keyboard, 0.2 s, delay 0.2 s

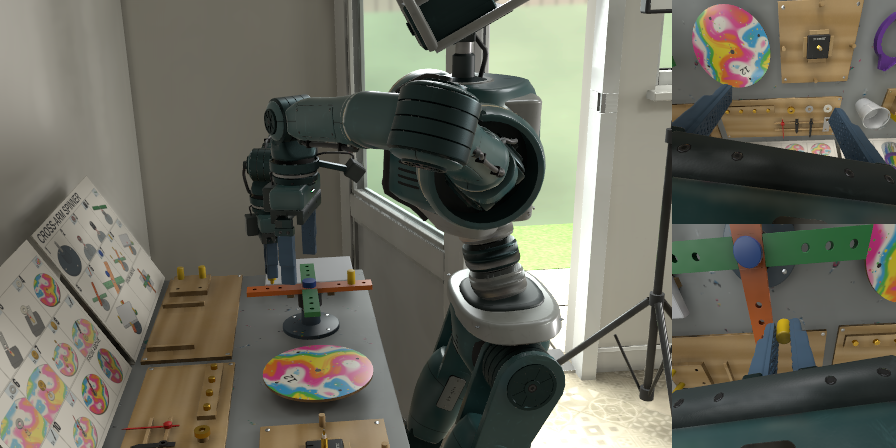R -144 544 1386, -2 100 0, 24 0 -97, 14. L -67 399 1048, 0 100 0, -20 0 -98, 110. Base. Camera 1507, -1 31 95, 100 3 0

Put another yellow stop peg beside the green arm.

R> d26 f2 s23 x14
